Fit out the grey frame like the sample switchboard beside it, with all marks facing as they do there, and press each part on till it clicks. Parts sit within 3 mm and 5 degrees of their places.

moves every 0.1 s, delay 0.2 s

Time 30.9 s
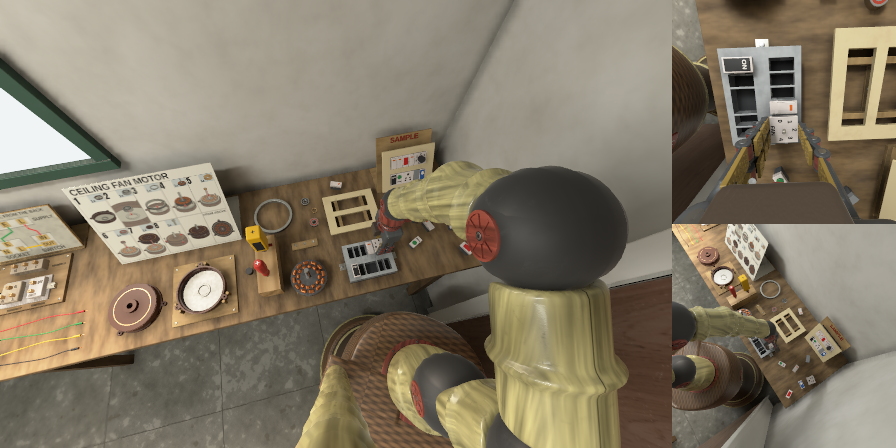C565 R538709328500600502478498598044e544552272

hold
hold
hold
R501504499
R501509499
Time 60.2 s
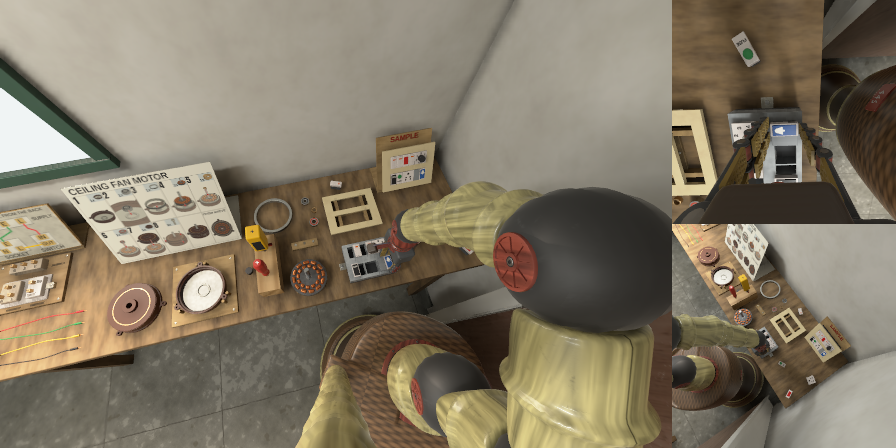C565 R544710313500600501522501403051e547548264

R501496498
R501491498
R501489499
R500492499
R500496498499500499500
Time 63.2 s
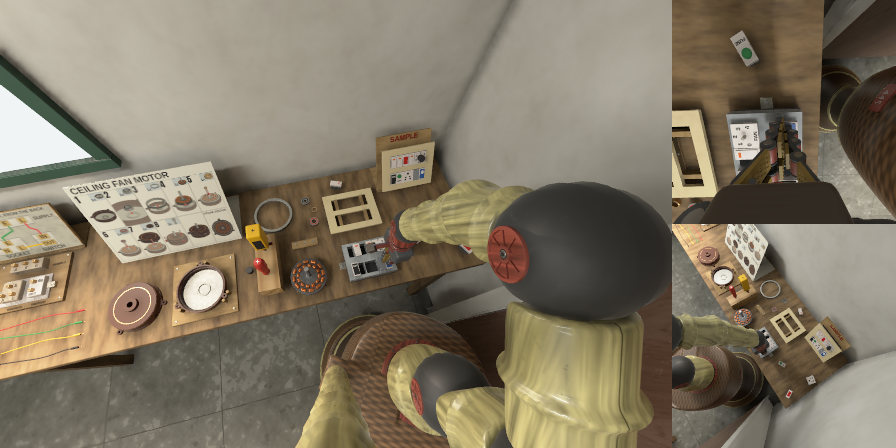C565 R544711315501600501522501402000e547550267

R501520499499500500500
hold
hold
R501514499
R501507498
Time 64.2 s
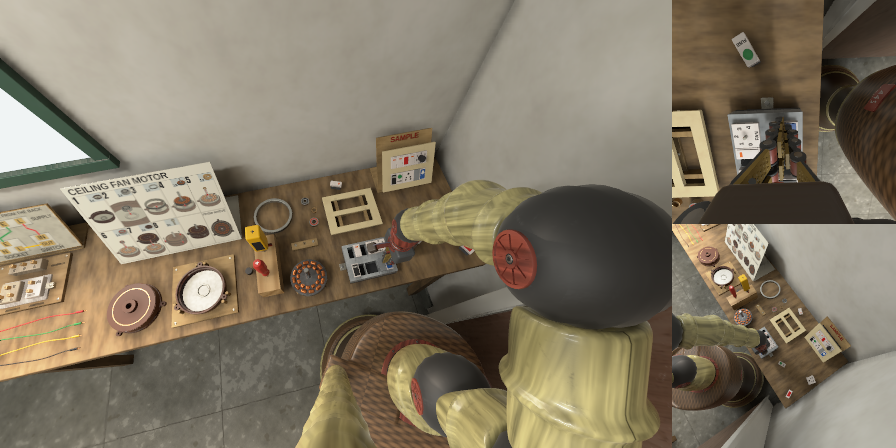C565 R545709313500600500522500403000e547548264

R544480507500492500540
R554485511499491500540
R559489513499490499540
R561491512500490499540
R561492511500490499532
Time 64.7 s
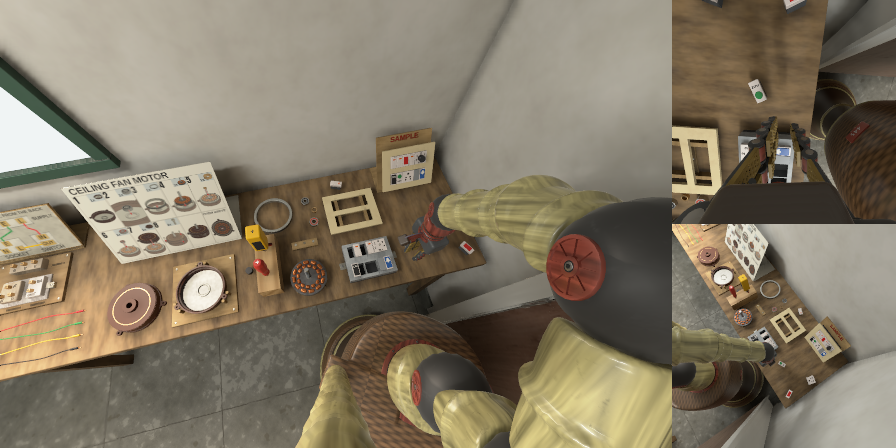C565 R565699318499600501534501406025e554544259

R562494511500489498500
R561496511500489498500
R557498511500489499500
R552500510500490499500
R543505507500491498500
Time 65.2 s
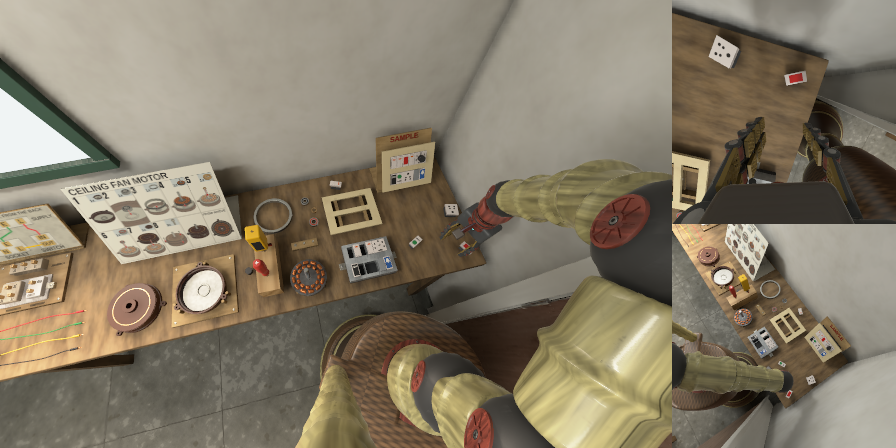C565 R598696324499600501552501415061e566545264

R534509506500492498500
R520512504500495499500
R509513502500498499500
R502509499
R500502499
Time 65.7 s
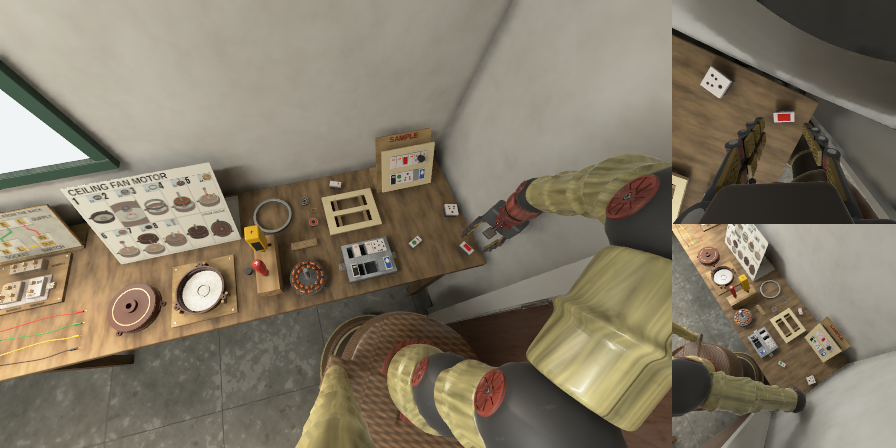C565 R615701327499600500563501422061e577551271

hold
hold
hold
hold
R499499500
hold
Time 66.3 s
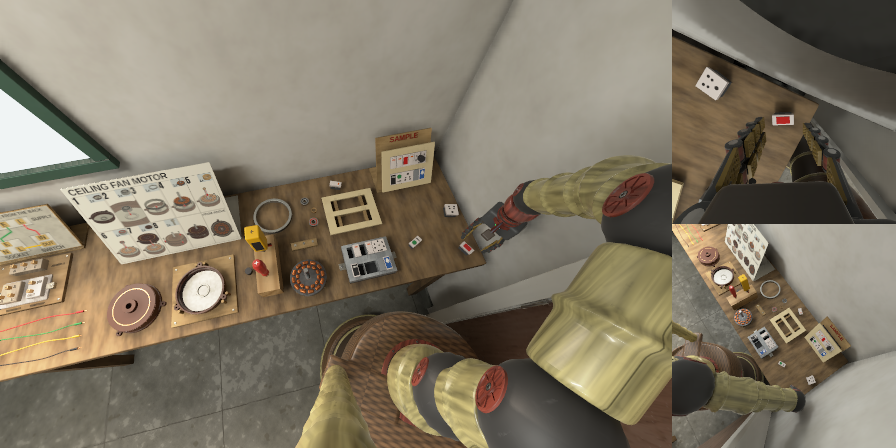C565 R616702327500600500563500423061e578552273

hold
hold
R500508499
R499518499
R499524499
R499522499500501500492
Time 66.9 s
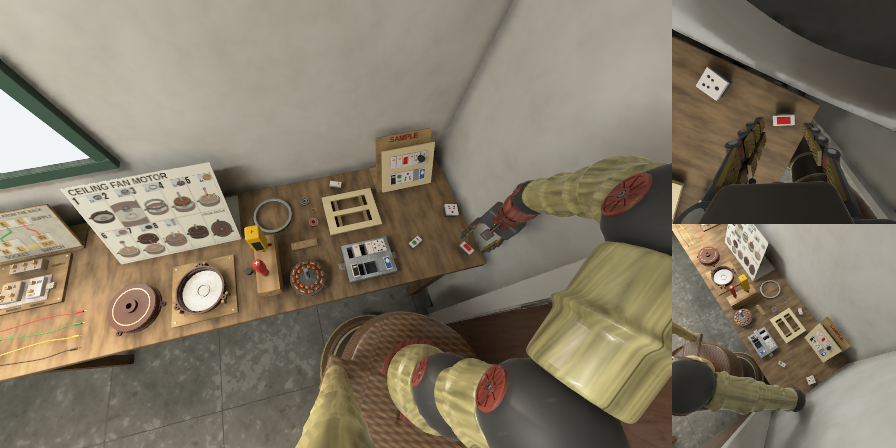C565 R616704328500600500563500423061e579553274

R500517499
R499512499501500500473
R499506499
hold
hold
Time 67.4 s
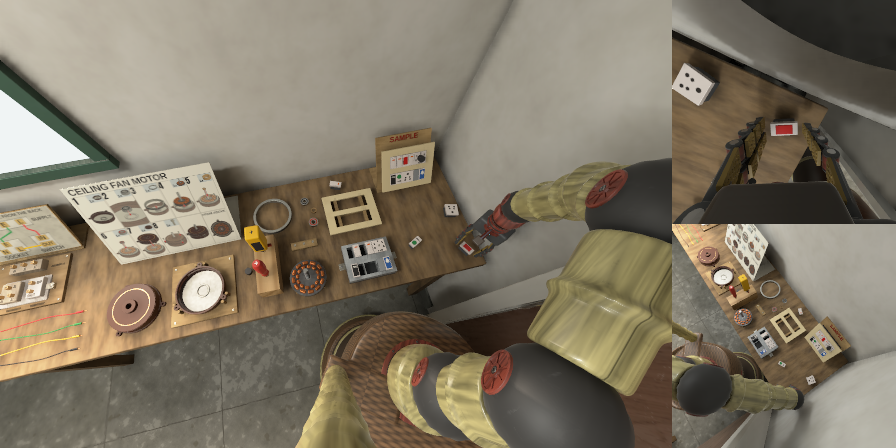C565 R615715327500600500563500422057e582559279

hold
R500499499
hold
hold
hold
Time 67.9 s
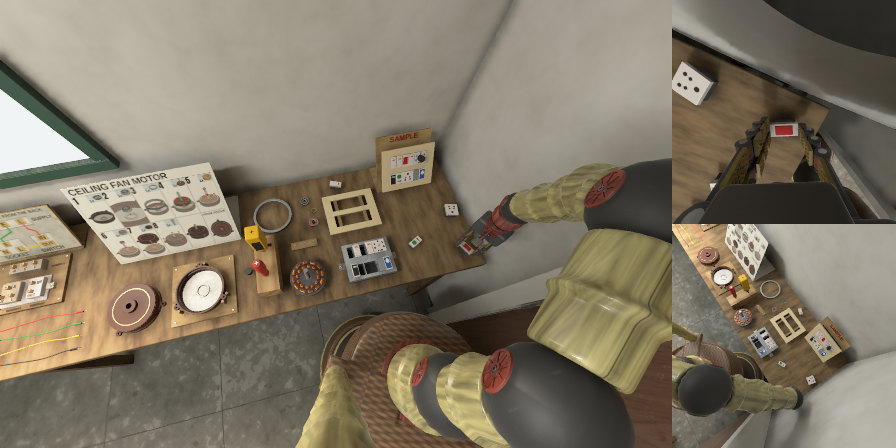C565 R615716327500600500563500422044e582560279

hold
R498486499e494496495
R495473499e488487489
R483464498500502500500e481481484
R470462498499504500500
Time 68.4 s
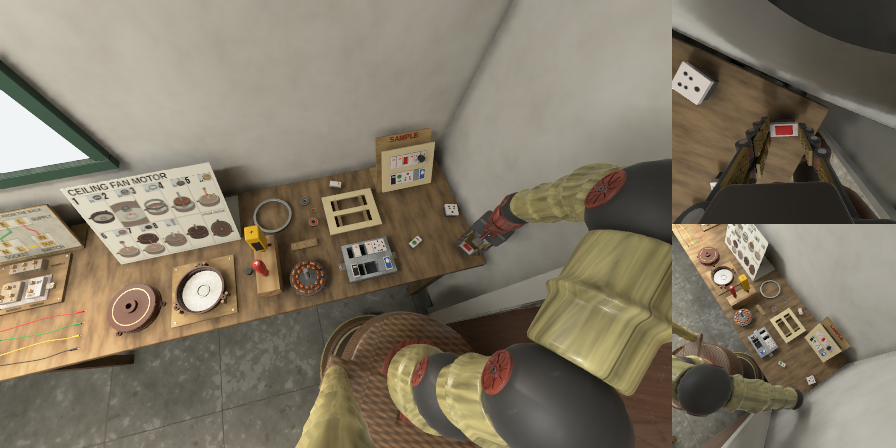C565 R615714327500600500563500422044e581559277

R456467498499506500500
R447473499500507501500
R441481498500508501500
R439487498500508501500
R439491498500508502500
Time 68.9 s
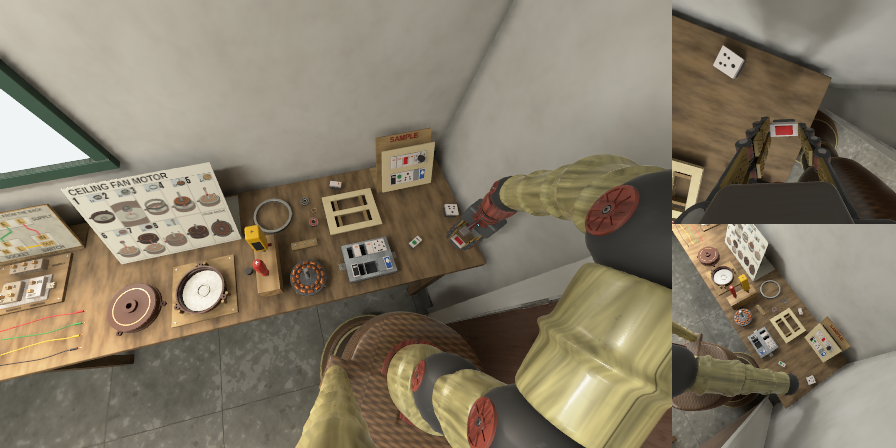C565 R597697327501600500556500417044e567547267

R439493498500508502500
R438494497500508502500
R438496497500509502500
R438499497500509502500
R439502497500509502500
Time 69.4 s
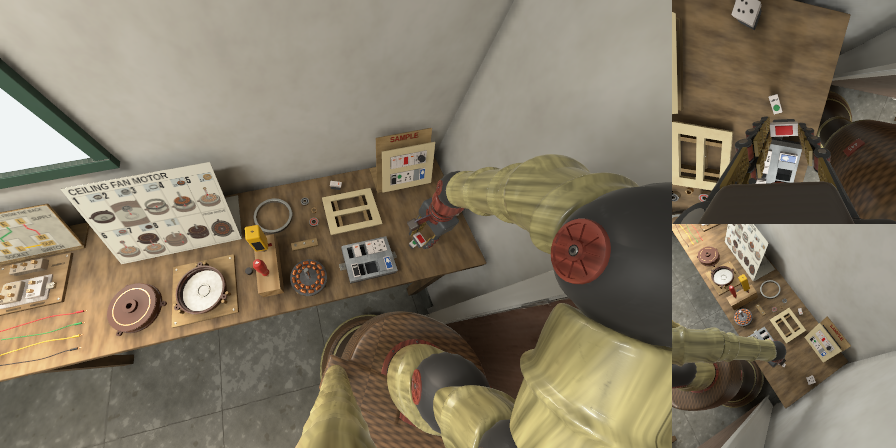C565 R564692326501600500543500410044e553543260

R443505497500509502500
R449508497500508502500
R460513498500507502500
R471517498500506502500
R483517498
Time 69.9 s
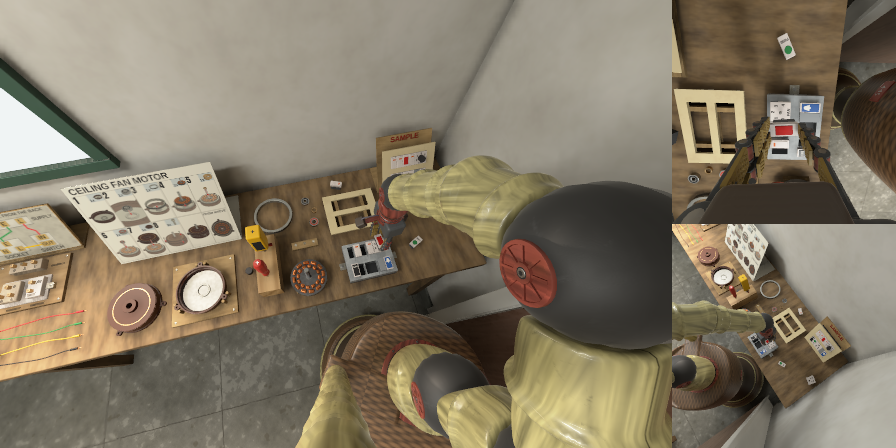C565 R536693326501600500528500404044e544543262

R493515499501501501500
R499509498
R500502499
hold
hold
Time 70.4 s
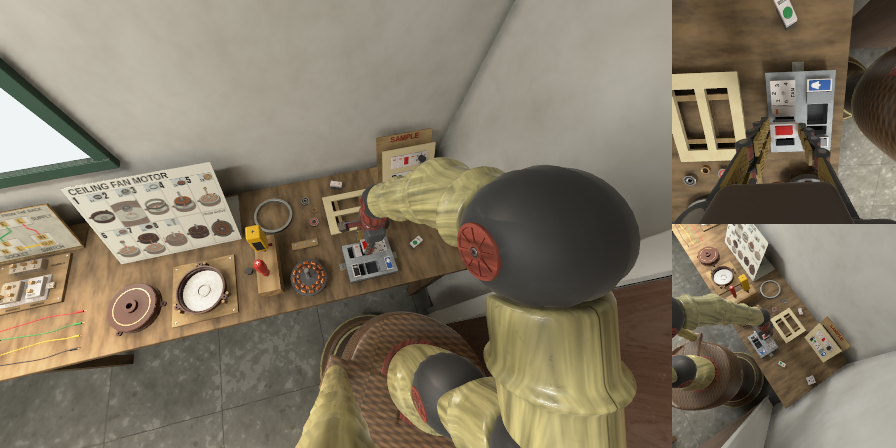C565 R525703325500600500522500402044e540547267

R500502499
R500505498
R501507498500501501500
R501507499
R501507499500500500500
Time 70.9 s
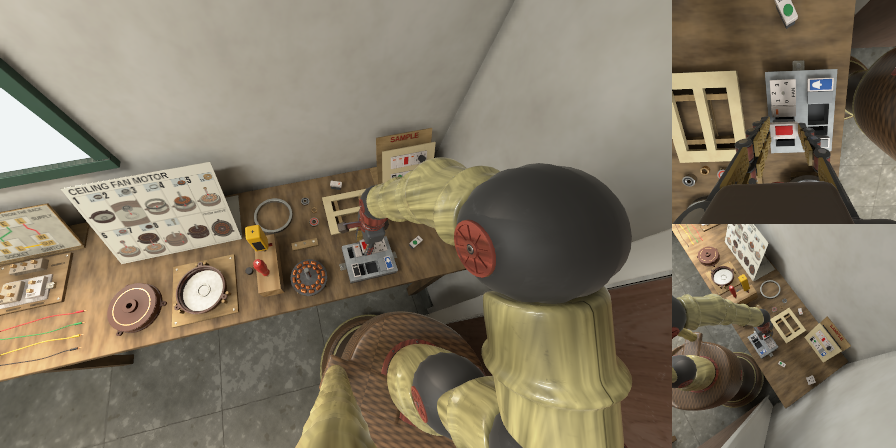C565 R524704325500600500522500402044e539548269

R500506499
R500506499
R500506499
R500504499
hold
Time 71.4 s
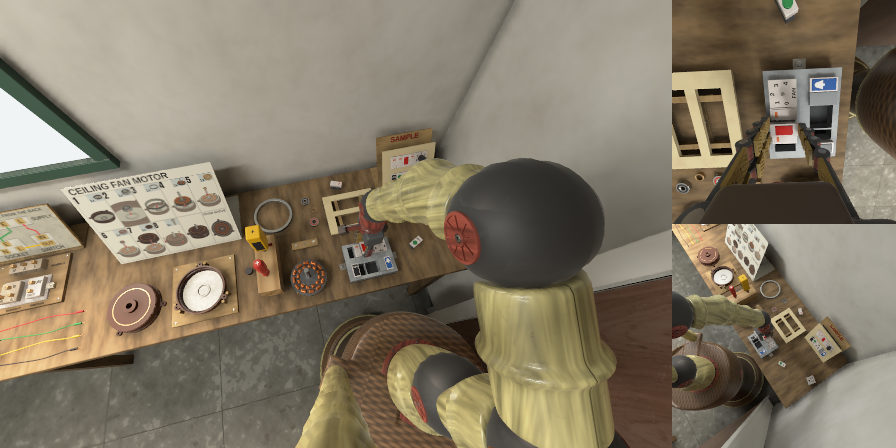C565 R524708325499600500521500402044e539550272

hold
hold
R500500499500500501510
R500500499500500501509
hold
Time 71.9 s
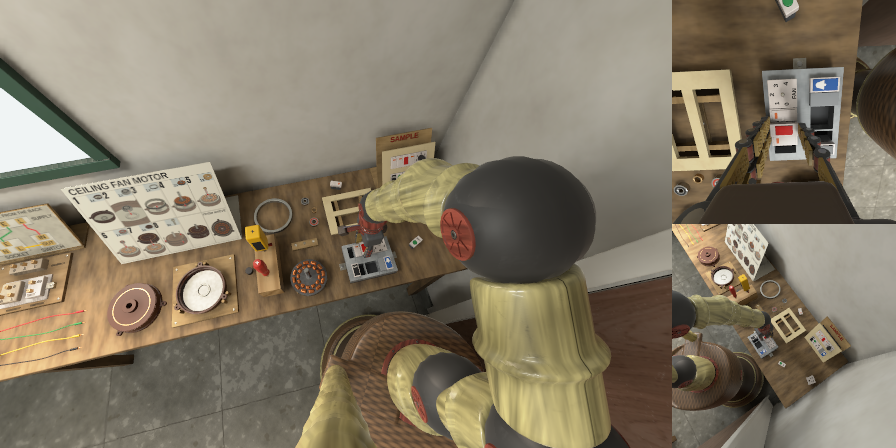C565 R524709326499600500521500402044e538551273

hold
hold
hold
R501497498
R501492498
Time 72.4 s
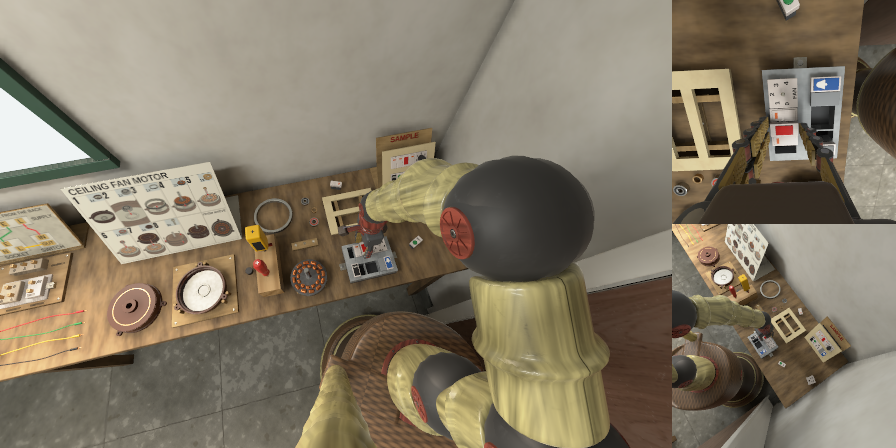C565 R524710326499600500521500402053e538551273

R501488499501500499500
R501489499
R500494498500500499500
R500497499500500499500
hold
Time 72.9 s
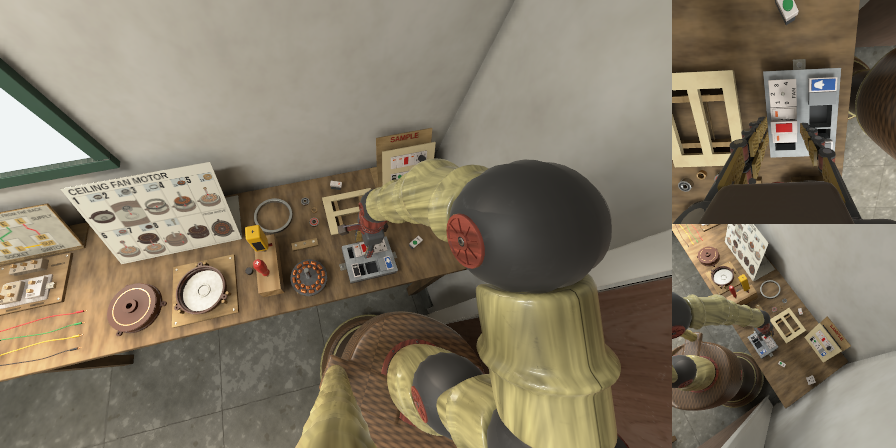C565 R524707325500600501521501402053e539549270

hold
R500498498500500500460
R500498498500500500460
R501499499500500500460
R501499499
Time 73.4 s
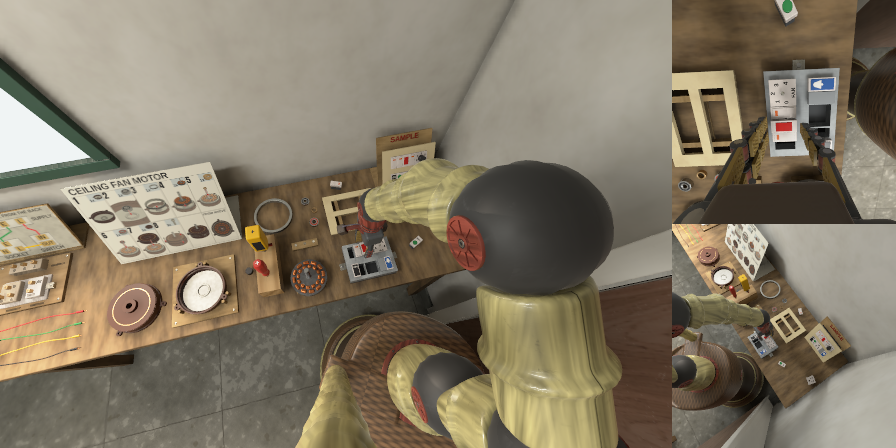C565 R524706325501600500521500402053e539549270

R501498499500500500460
R500498499501500500460
R500499498501500500464
hold
R501498499
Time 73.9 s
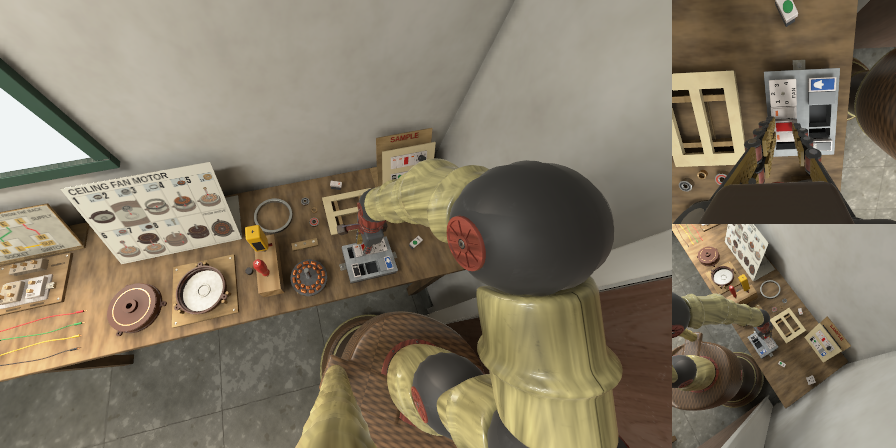C565 R524706325501600501521501402023e539549270

hold
hold
hold
R500500499
R500505499
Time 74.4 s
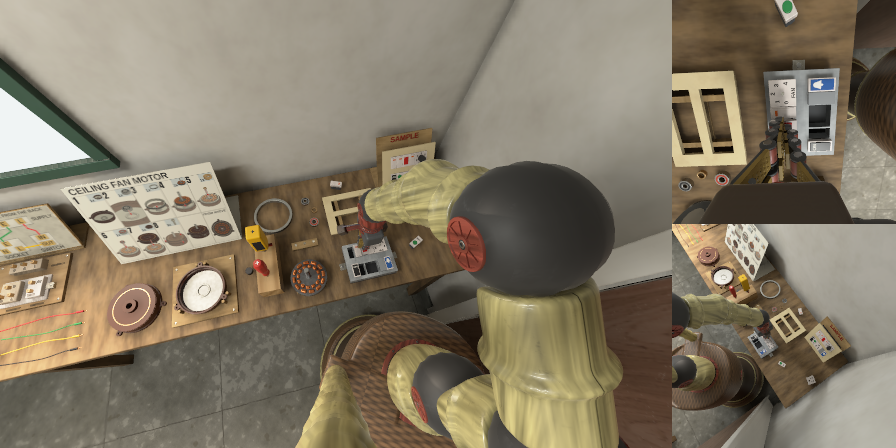C565 R524706325501600501521501402000e539549270

R501510499
R501511499e498510508
R501511499
R501514498
R501518498
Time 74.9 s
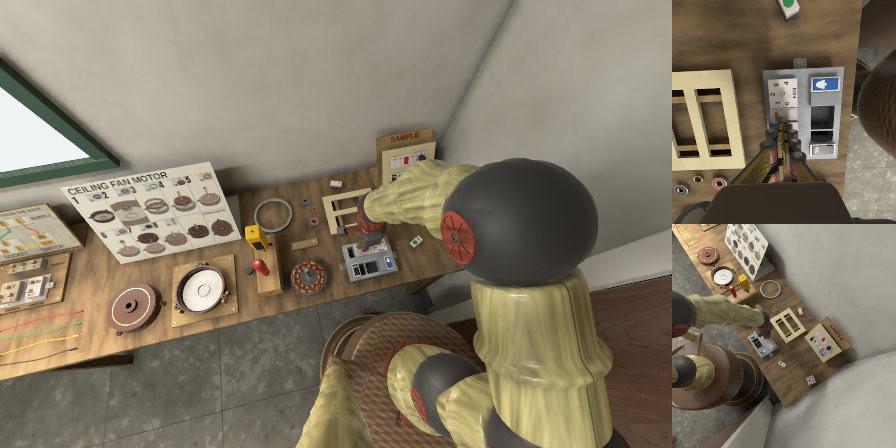C565 R524709326501600501521501402000e538551272

R501517498499500500500
R501518498
R501519498
hold
hold
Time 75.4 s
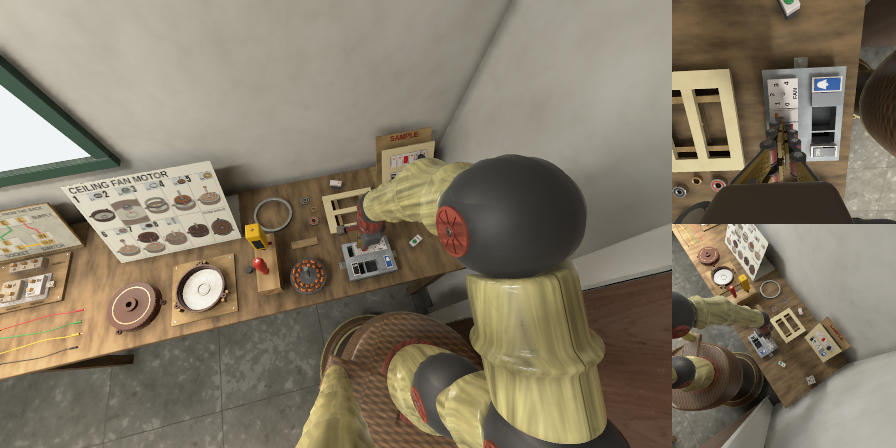C565 R524710328500600501521501402000e537552276

R501513498
R501506498
R501500498
R502492498500500500540
R505482500501500500540
R512475502501500500540
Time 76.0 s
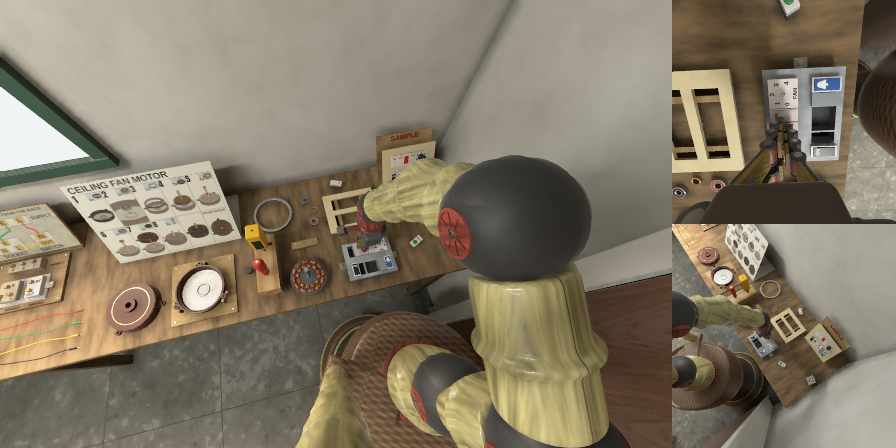C565 R524710326500600500521500402000e538551274

R525475508500502500540
R537478516499503500540
R546483522499504500540
R552488525500505500540
R554490525500504499540
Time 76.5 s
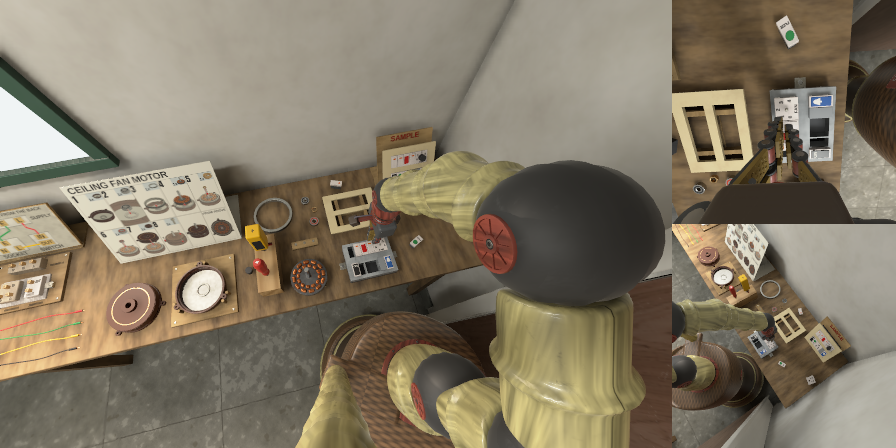C565 R532700329500600501520501402002e544546269

R555491524500504499539
R555493524500504499500
R555495524500504499500
R555496525500504499500
R555496525501504498500
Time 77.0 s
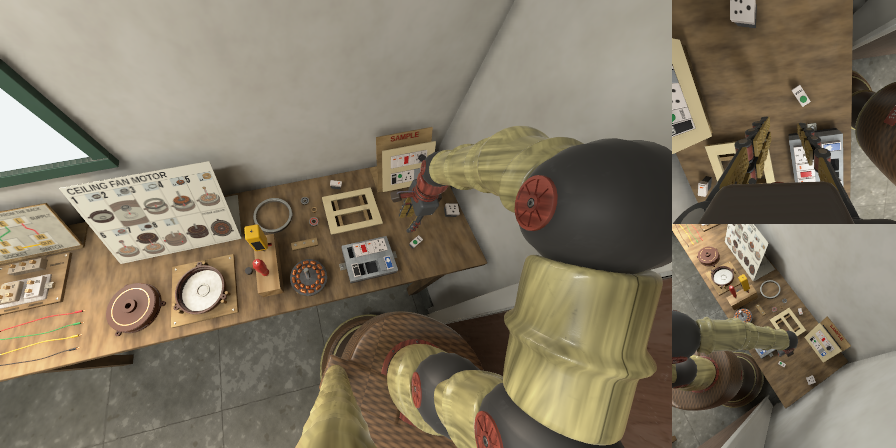C565 R563694343499600500511500401049e555547274

R555497525501504498500
R554498525500505499500
R550501522500505499500
R544504520501504499500
R535509516501503499500
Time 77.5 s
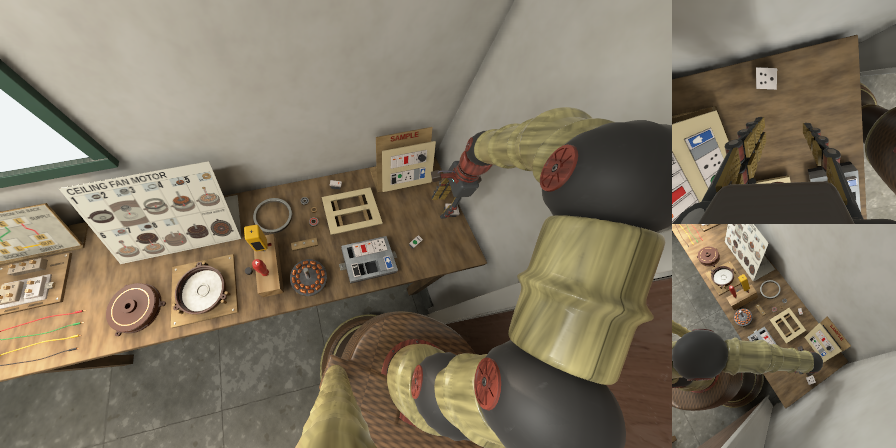C565 R589693356499600500504500400061e568553284

R526513511500503499500
R515515506
R507514503
R502508500
hold
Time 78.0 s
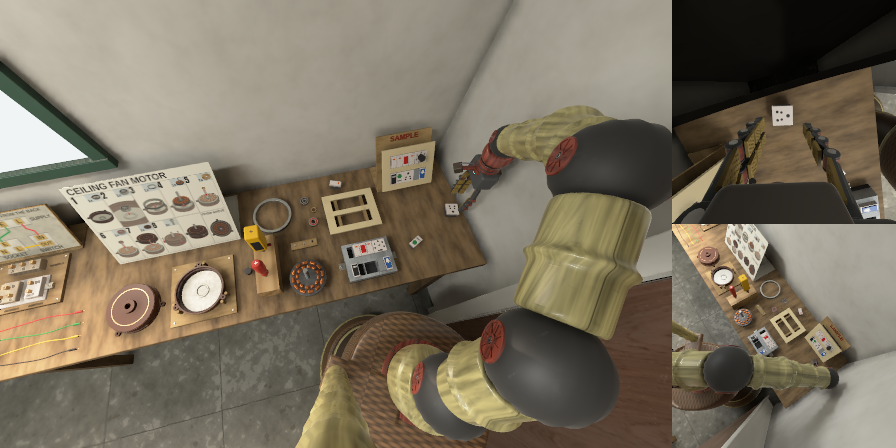C565 R608699365499600499497499400061e576561293

hold
hold
R500509499
R500519499
R500524499501501500500
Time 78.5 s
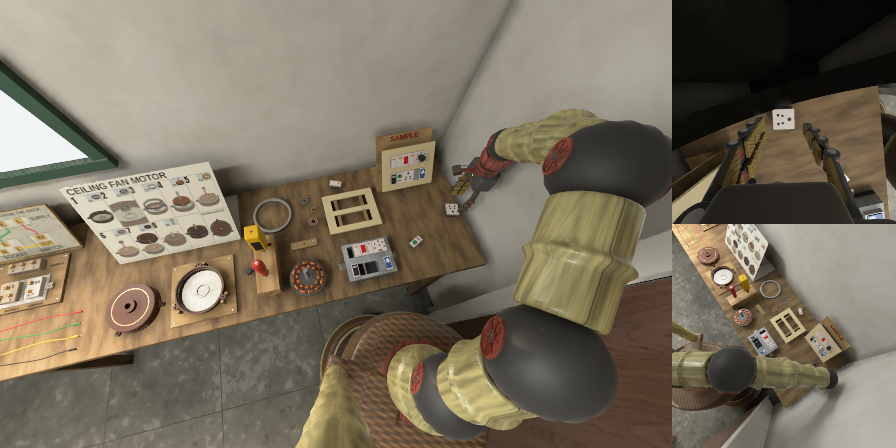C565 R609701365500600500497500400061e577562294

R500522500501501500492
R500518499
R500513499500500500473
R500506499
hold
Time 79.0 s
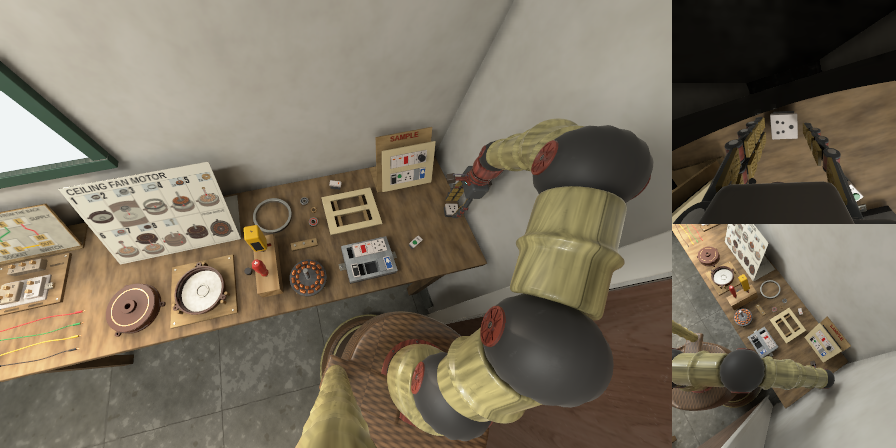C565 R609713365500600500497500400061e579568298

hold
hold
hold
hold
hold
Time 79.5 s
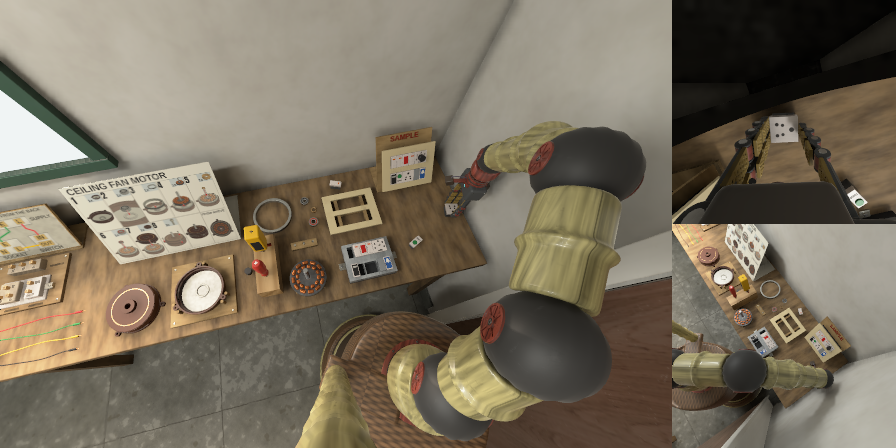C565 R609715365500600500497500400044e579570299

hold
hold
hold
R501498498
hold
hold
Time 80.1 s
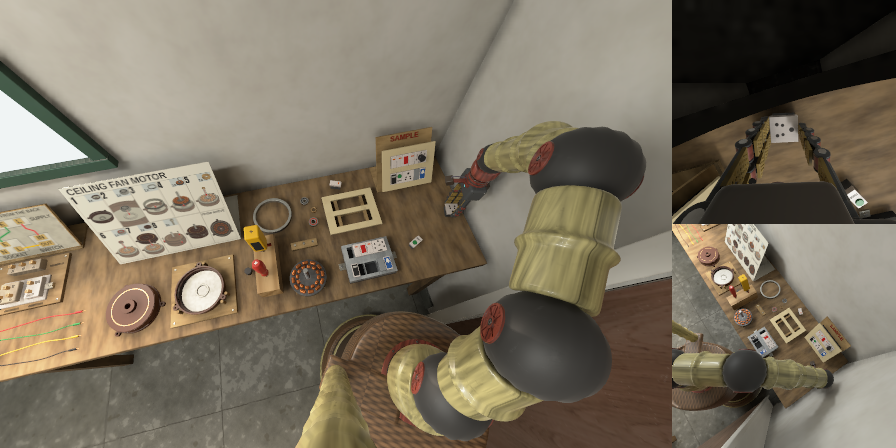C565 R609715365500600500497500400044e579570299

hold
R499485498
R497471496501499500500
R490462492501491500500
R483462486500482500500
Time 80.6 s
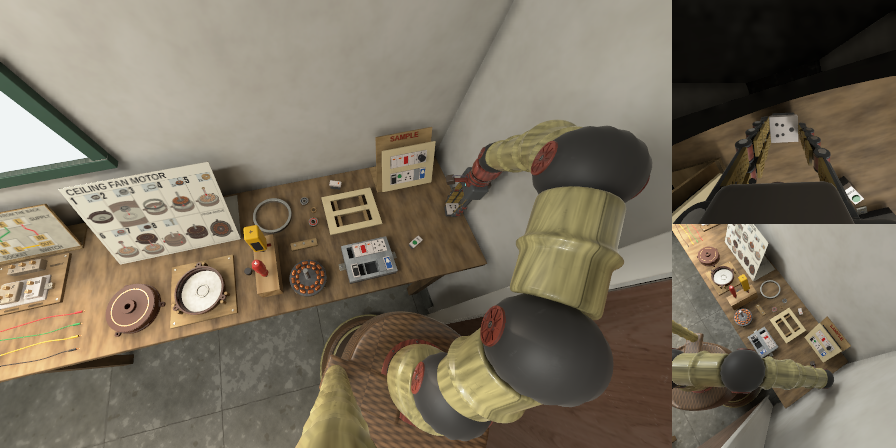C565 R609711364500600500497500400044e579568297

R478467483499474500500
R474474480499467500500
R471481479499464500500
R470485478499464501500
R470488477499464501500
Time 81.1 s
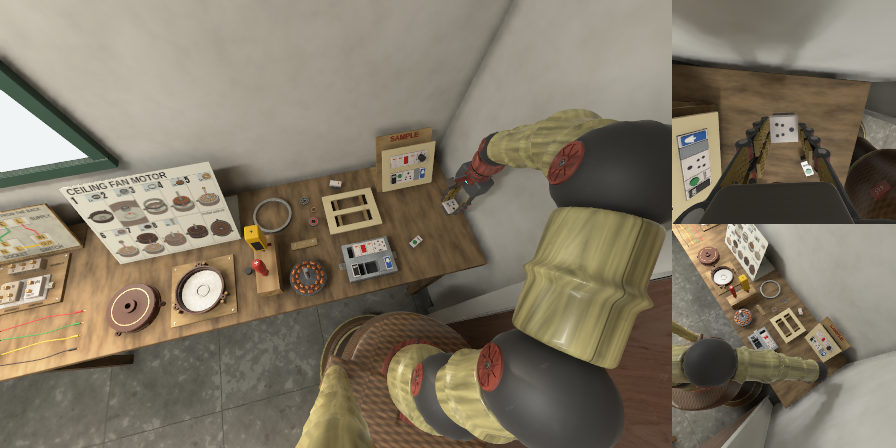C565 R598694357501600501540501409044e571554286

R470490477500464500500
R469492476500463500500
R469493476499463500500
R469494476499464500500
R469495476499464501500
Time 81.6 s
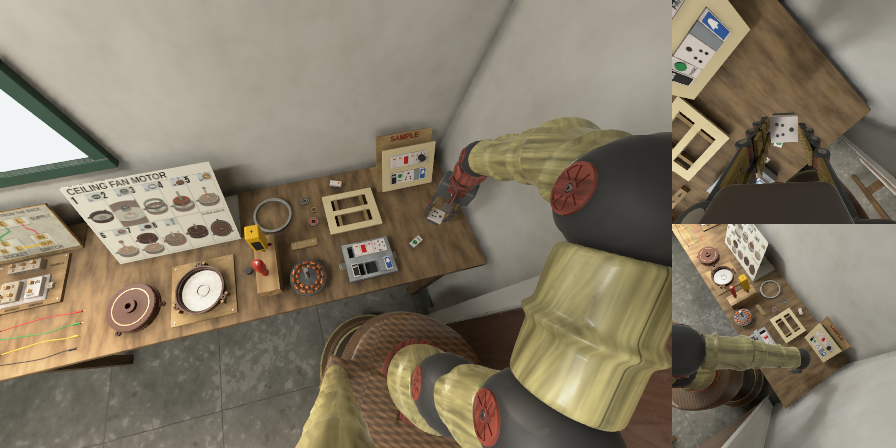C565 R581689345501600501590500456044e562546274

R469496476499464501500
R469496477500464500500
R470497477500464500500
R470498477499464501500
R470499477499464501500
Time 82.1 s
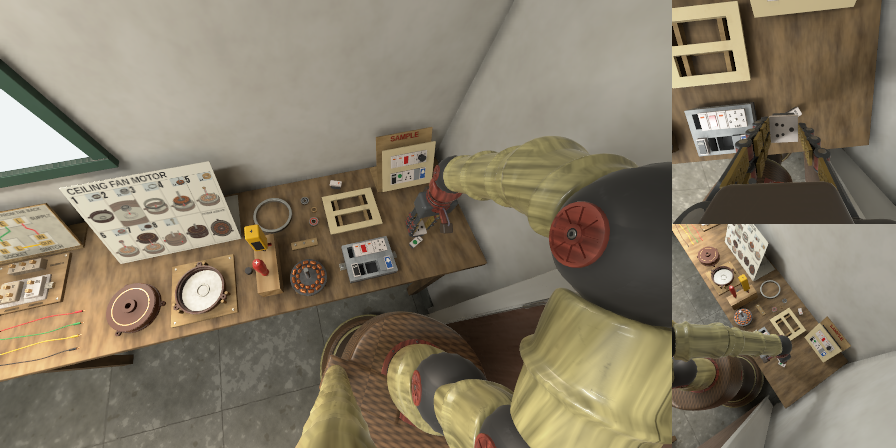C565 R565688334501600501599499516044e554541263

R471500478500464500500
R472501478500464500500
R472502478499464501500
R473503479499463501500
R475504481500463500500
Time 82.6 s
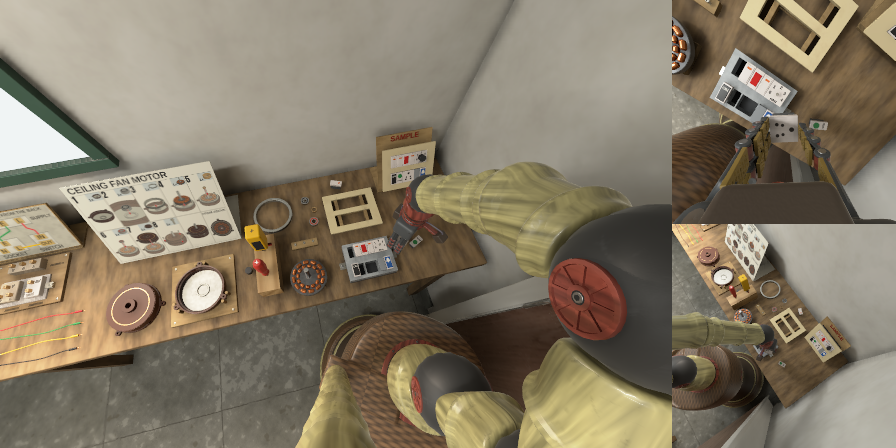C565 R547688321501600501560498580044e549539255

R477507482500464500500
R478510483500465501500
R482515486499469501500
R486519489500476500500
R492519493500486500500
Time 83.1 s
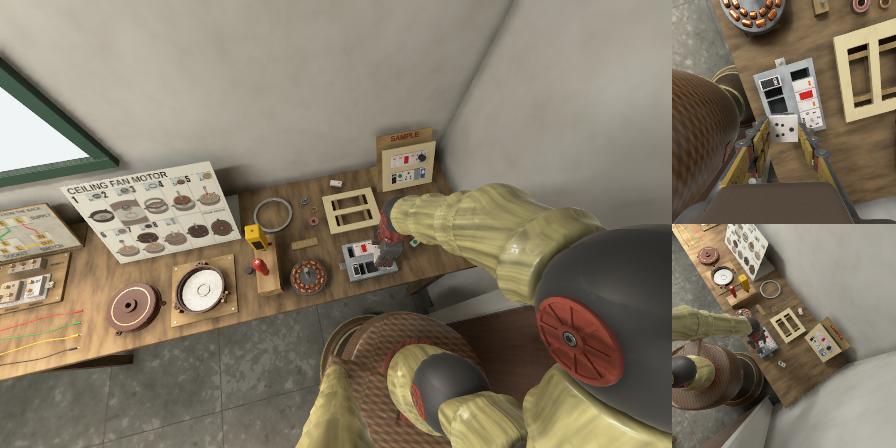C565 R535692313501600502502498600044e546539251

R497515496
R500508498
hold
hold
R500502499
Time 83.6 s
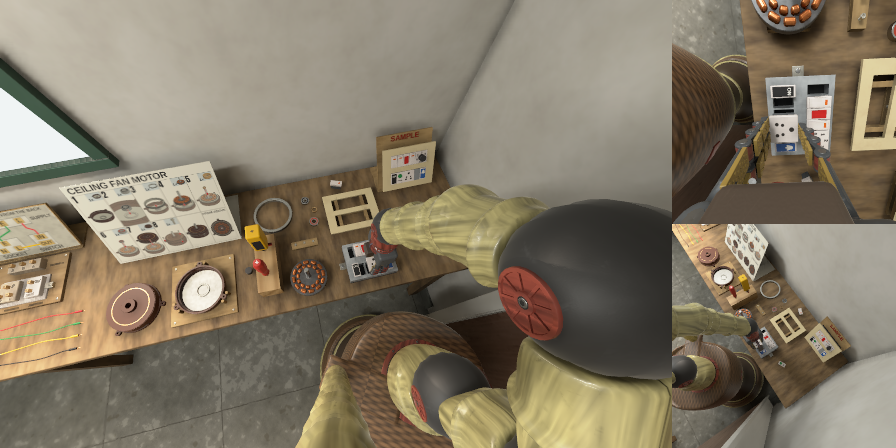C565 R531701310501600501479499598044e543542257

R500506500500501501500
R500508500
R500508499
R500507498
R501506498
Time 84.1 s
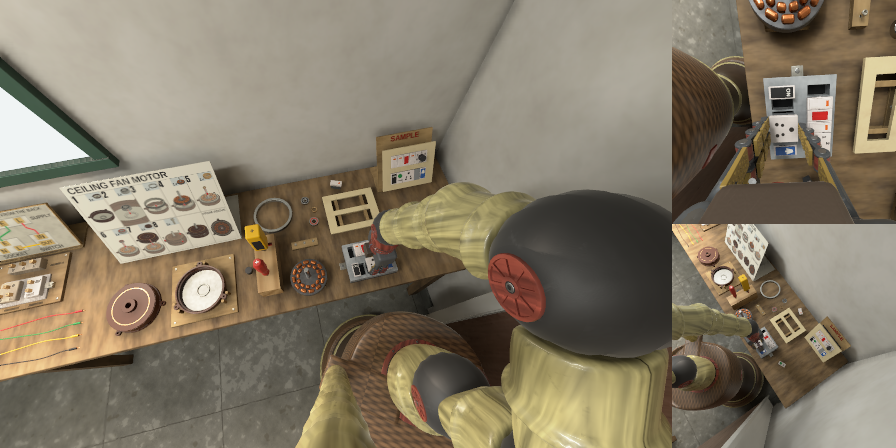C565 R531704310500600501480499598044e542544260

R501506498
R500507499
R500503499
hold
hold
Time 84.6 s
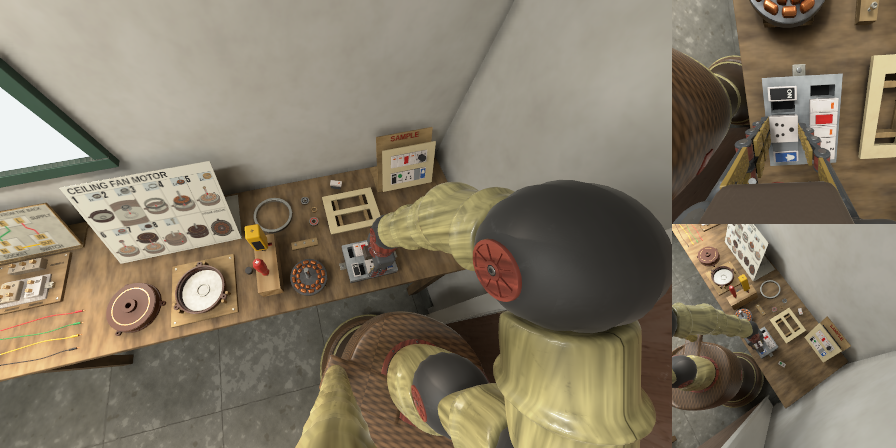C565 R531709310500600501480499598044e541546264

R501504499
R501509499
R500512499
R500512499
R500514498
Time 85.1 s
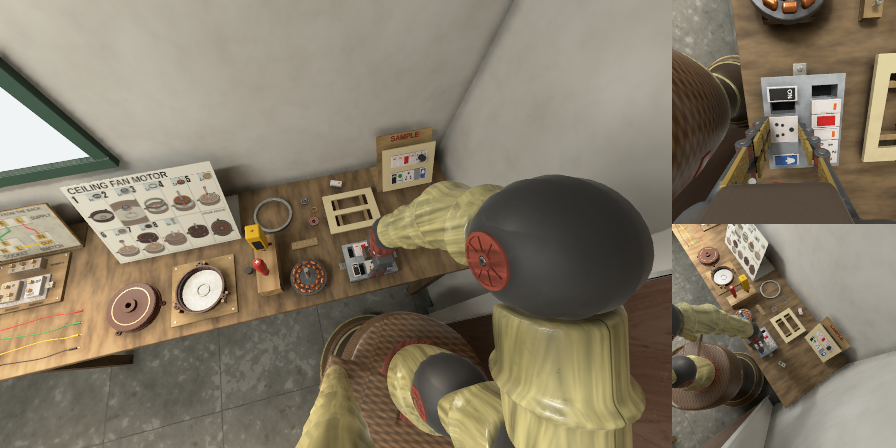C565 R531711310500600501479499598044e541547266

R500516498
hold
R500515498
R500511498
R500505498
R500501498
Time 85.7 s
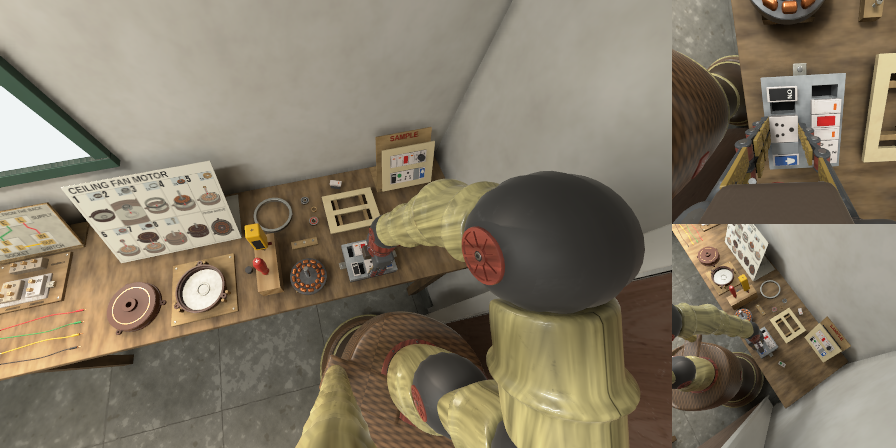C565 R530711311500600501479499598044e540548268

R500498498
R500497498
hold
hold
R500497499500500500510
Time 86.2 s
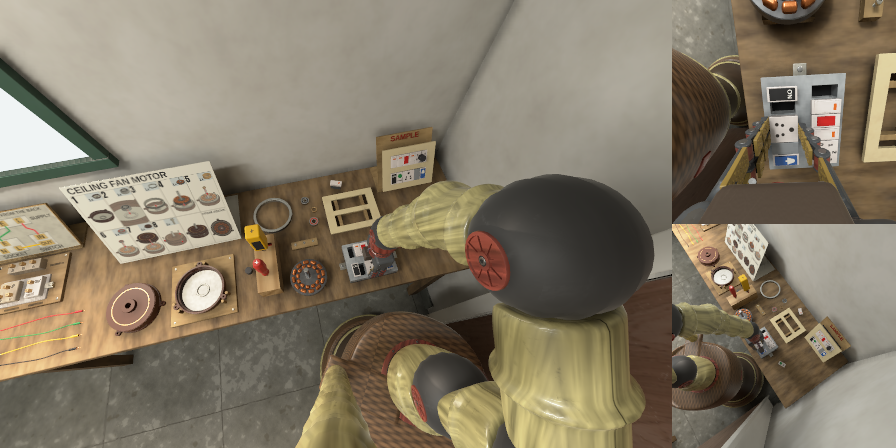C565 R531711310500600501479499598044e541547266

R500497499500500500509
hold
hold
hold
hold
hold
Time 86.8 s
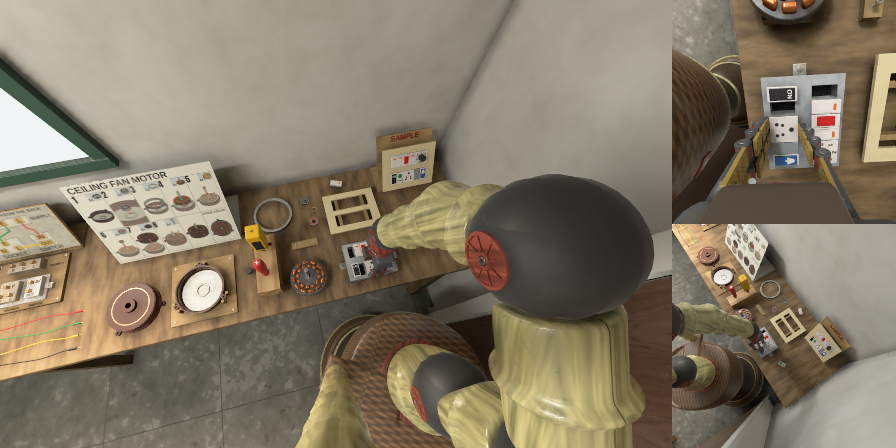C565 R531711310500600501479499598047e541547266

R501499499
R503493500500501500508
R506482502500502500500
R514475507500508500500
R525474513500518500500
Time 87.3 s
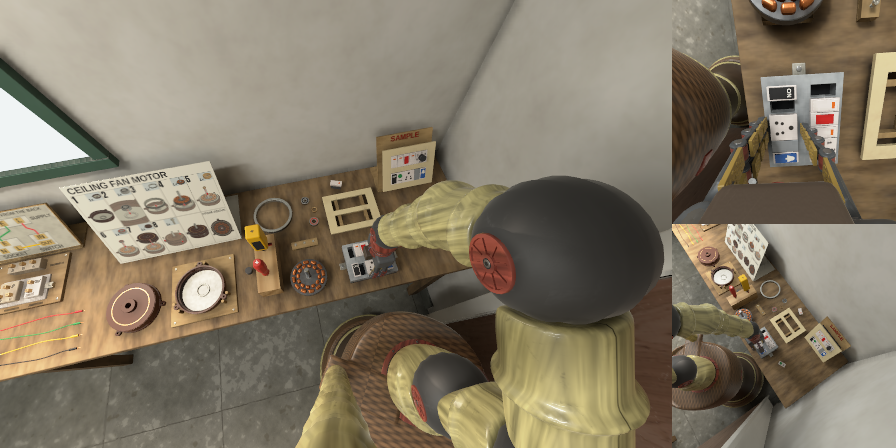C565 R532709310500600501480499598053e541547265

R534478519500525500500
R540483522500529500500
R543487524500530500500
R543490524500530499500
R541493523500530499500
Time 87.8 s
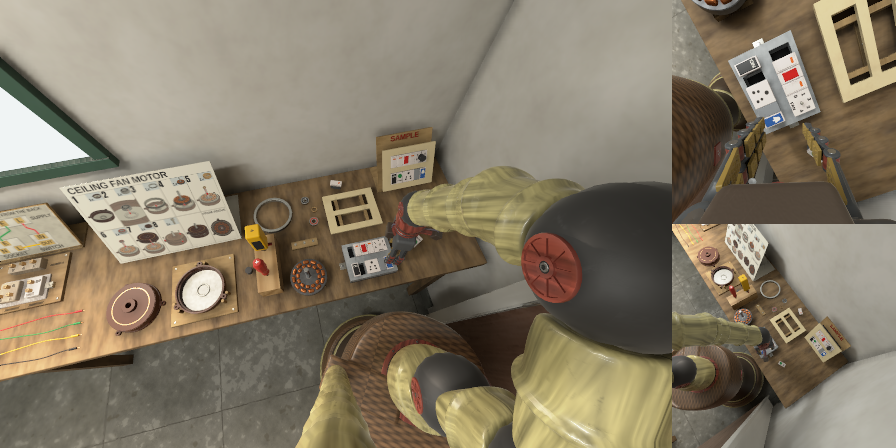C565 R548697320499600501521499598061e548542261

R539496521500530499500
R534500519500528499500
R528507515500526499500
R519512510500519499500
R510515504500509499500
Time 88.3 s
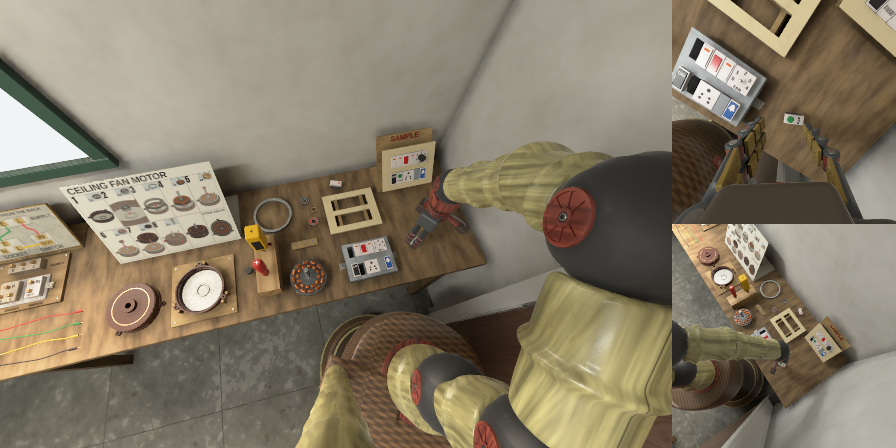C565 R568696332499600500568500573061e556543268

R504511501
R501504499
hold
R500499498
hold
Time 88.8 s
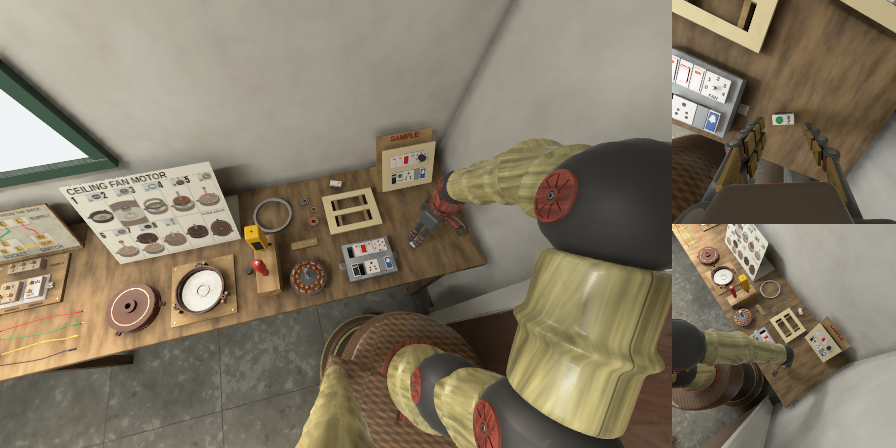C565 R572701334500600500577500564061e559547274

hold
R500508499
R500518499
R500523499
R501522499500500500492
R501518498
